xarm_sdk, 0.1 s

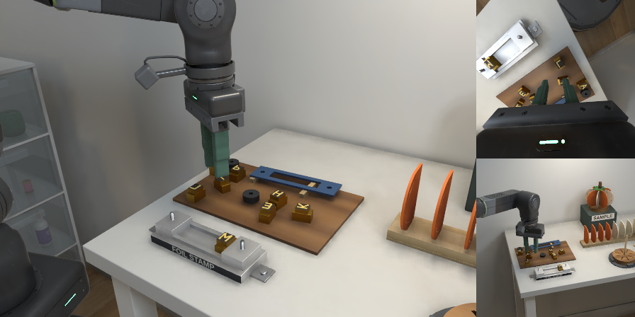R 484 92 864, 0 -1 -100, -66 75 -1, 29. Camera 688 -443 1144, -27 86 -43, 96 28 -4
arm.set_servo_cartesian([484.2, 91.8, 864.1, -179.6, -0.1, -138.7])
arm.set_gripper_position(224)

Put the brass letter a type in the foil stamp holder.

arm.set_servo_cartesian([464.0, 142.1, 863.7, -179.9, 0.2, -115.7])
